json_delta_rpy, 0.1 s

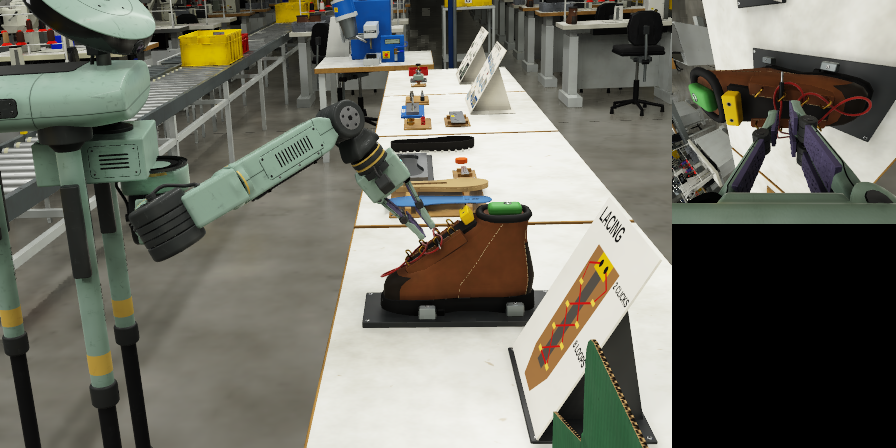R 724 -164 180, 59 2 -81, -81 5 -58, 13. Base. Camera 463 -1659 647, 7 95 -29, 100 -8 -5

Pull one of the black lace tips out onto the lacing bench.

{"arm": {"position": {"x": 1.0, "y": -11.2, "z": -0.5}, "rotation": {"roll": 2.0, "pitch": 0.7, "yaw": 2.2}, "grip": 0.20}}
